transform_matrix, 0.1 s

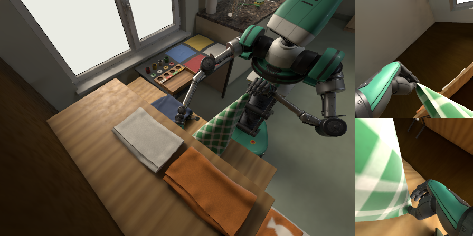R 754 -184 24, 36 22 -91, 79 44 42, 21, tips 15 29 124, 21 65 125, 4 65 126, -12 65 121, -28 68 109. L 439 6 377, 100 -7 1, 2 22 -98, 0, tips 13 -49 122, 22 -52 126, 2 -51 128, -12 -47 122, -28 -49 109. Base. Camera 1048 151 949, -39 -43 -81, -68 73 -6
right matrix: -0.492 0.794 0.358 0.754 0.871 0.441 0.217 -0.184 0.014 0.418 -0.908 0.024; gripper: 0.021; thumb: 0.015 0.029 0.124; index: 0.021 0.065 0.125; middle: 0.004 0.065 0.126; ring: -0.012 0.065 0.121; little: -0.028 0.068 0.109
left matrix: -0.065 0.020 0.998 0.439 -0.974 0.215 -0.068 0.006 -0.216 -0.976 0.005 0.377; gripper: 0.000; thumb: 0.013 -0.049 0.122; index: 0.022 -0.052 0.126; middle: 0.002 -0.051 0.128; ring: -0.012 -0.047 0.122; little: -0.028 -0.049 0.109
base: 0.000 0.000 0.000

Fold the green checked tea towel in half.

right matrix: -0.492 0.793 0.359 0.754 0.871 0.441 0.217 -0.184 0.014 0.419 -0.908 0.022; gripper: 0.024; thumb: 0.015 0.025 0.125; little: -0.028 0.067 0.109
left matrix: -0.065 0.019 0.998 0.439 -0.974 0.215 -0.068 0.006 -0.216 -0.976 0.004 0.377; thumb: 0.017 -0.060 0.118; index: 0.020 -0.039 0.121; middle: 0.005 -0.041 0.122; little: -0.028 -0.050 0.109
